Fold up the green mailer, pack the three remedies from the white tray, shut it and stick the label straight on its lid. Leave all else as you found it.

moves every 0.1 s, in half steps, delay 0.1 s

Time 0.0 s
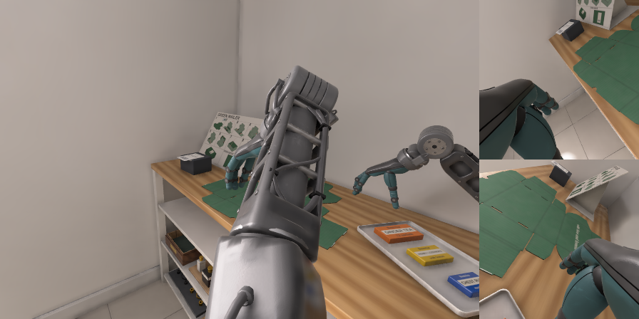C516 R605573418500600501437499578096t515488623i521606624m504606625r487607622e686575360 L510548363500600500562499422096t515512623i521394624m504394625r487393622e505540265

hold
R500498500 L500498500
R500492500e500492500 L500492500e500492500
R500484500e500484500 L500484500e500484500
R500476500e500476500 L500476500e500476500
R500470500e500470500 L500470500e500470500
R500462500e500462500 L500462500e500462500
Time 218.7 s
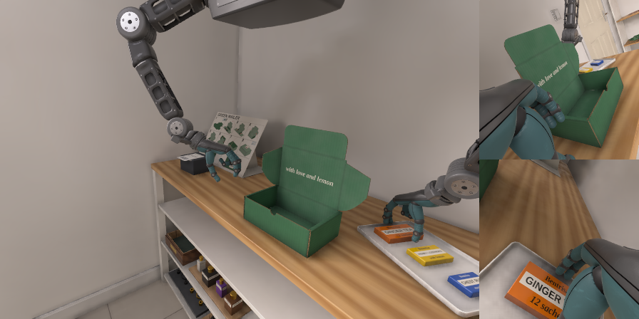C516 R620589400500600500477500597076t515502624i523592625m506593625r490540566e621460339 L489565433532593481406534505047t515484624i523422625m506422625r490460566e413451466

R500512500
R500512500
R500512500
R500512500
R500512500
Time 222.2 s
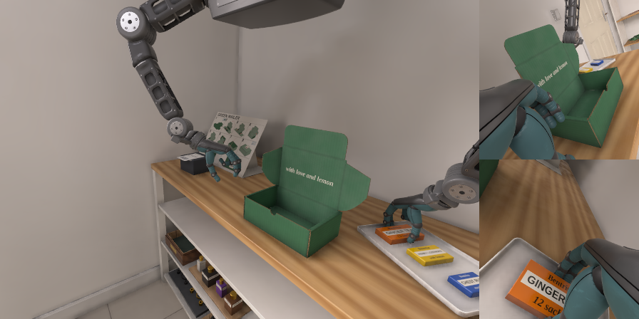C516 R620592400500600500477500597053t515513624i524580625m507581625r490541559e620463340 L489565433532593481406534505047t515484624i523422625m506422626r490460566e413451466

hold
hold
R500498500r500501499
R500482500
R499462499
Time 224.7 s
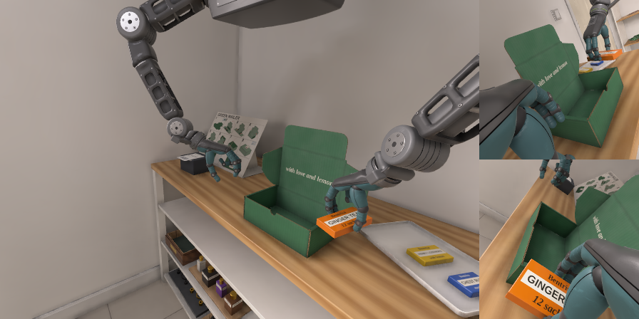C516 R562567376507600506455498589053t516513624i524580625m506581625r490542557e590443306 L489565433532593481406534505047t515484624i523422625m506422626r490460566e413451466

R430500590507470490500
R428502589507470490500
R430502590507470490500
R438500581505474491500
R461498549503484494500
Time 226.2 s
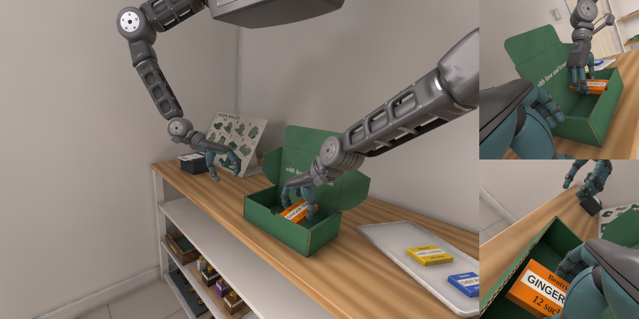C516 R545580403512599511434500575053t516513624i524580625m506581625r490542557e583469321 L489565433532593481406534505047t515484624i523422625m506422626r490460566e413451466

R506548503493500507500
R501542501493500507500
R503532503495500506500
R501522501496500504500
R500516500
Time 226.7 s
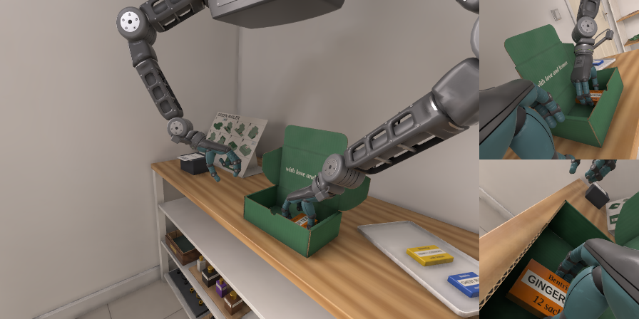C516 R546590403506600506434500575053t515513624i523580625m507581625r490543556e589475330 L489565433532593481406534505047t515484624i523422625m506422626r490460566e413451466

R500512500
R499508499
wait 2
Rt501509499i500496500m500496499
R500500500t500502500i500499500m500499500
Rt500499500i500502500m500502500
Rt500497500i500503500m500504500
Rt500494500i500506500m500506500r500499501
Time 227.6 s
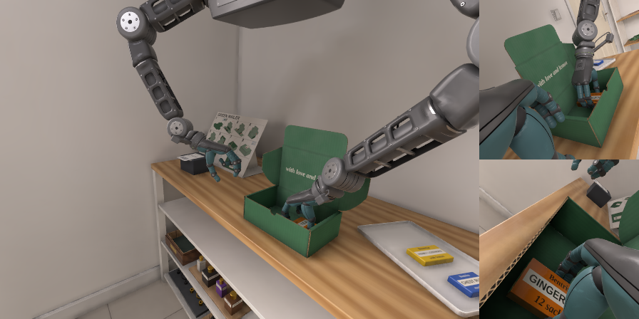C516 R546592403506600505434500575055t515511624i523582625m507582625r490543556e590477333 L489565433532593481406534505047t515484624i523422625m506422626r490460566e413451466

Rt500493500i500506500m500506500r500498505
Rt500496500m499503500r500497506
Rr500498506
Ri501500500r500499505
R500498500r500500504
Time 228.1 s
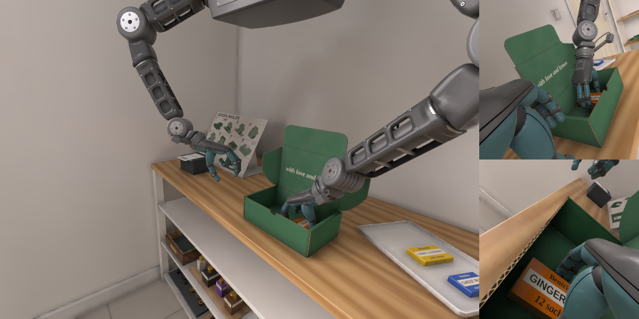C516 R546593403506600505434500575068t515505624i523589625m506588625r490540562e590477333 L489565433532593481406534505047t515484624i523422625m506422626r490460566e413451466

R499490499
R497470497503500497500
R496448496507500493500
R498428493509500490500
R505416486511502488500
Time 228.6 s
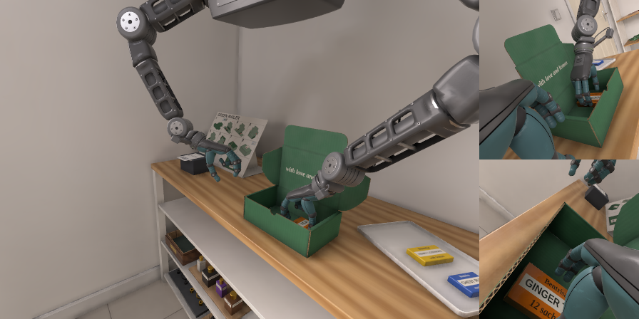C516 R545587403508599507434500575068t515505624i524588625m506588625r490540566e588474328 L489565433532593480406534505047t515484624i523422625m506422626r490460566e413451466

R520412469508506491500
R533418449504512496500
R551444428500522503500
R561472412495532509500
R564492402494538513500
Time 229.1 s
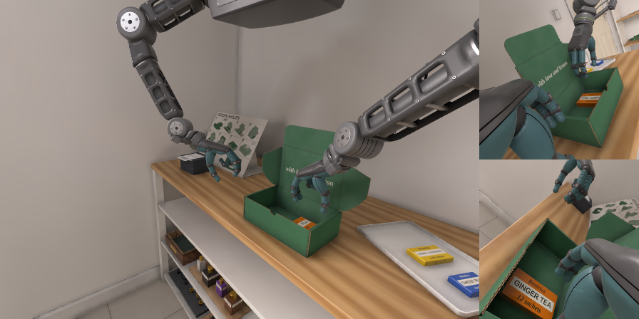C516 R551567394513599511440499580068t515505624i524588625m506588625r490540566e584456312 L489565433532593480406534505047t515484624i523422625m506422626r490460566e413451466

R566498400494540513500
R568502400494538513500
R574504408492536512500
R590508430493530510500
R600512458496524507500
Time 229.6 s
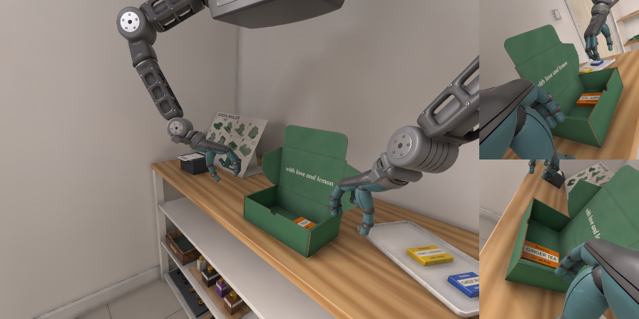C516 R568566369504600503469499595068t515505624i524588625m506588625r490540566e589440305 L489565433532593480406534505047t515484624i523422625m506422625r490460566e413451466

R610518494499514504500
R610520518
R615522534
R612522537499498499500e563516543
R611522535e549518539
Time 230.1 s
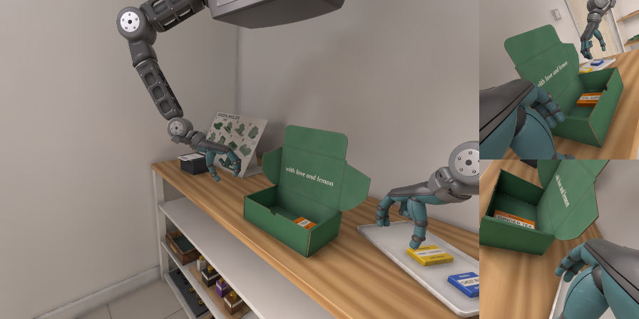C516 R594570367500600501480499598068t515505624i524588625m506588625r490540566e607439312 L489565433532593481406534505047t515484624i523422625m506422626r490460566e413451466

R607524534500498500500e539524538
R599528533500498500500e532532539
R584536530e522540539
R552552520e503554535
R525556509
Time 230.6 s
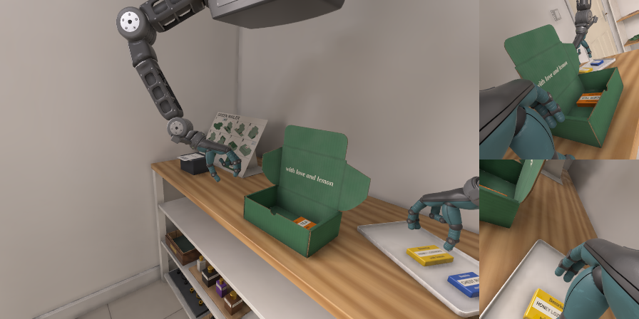C516 R620577375500600500478500598068t515505624i524588625m506588625r490540566e616446322 L489565433532593481406534505047t515484624i523422625m506422625r490460566e413451466

R504538504
R503512503500500500500
hold
hold
R506510505
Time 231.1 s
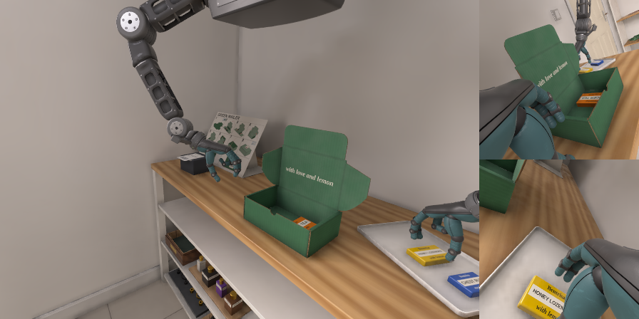C516 R623585376500600500478500598068t515505624i524588625m506588625r490540566e615453326 L489565433532593481406534505047t515484624i523422625m506422626r490460566e413451466

R512516511500498500500
R511514512
hold
hold
hold
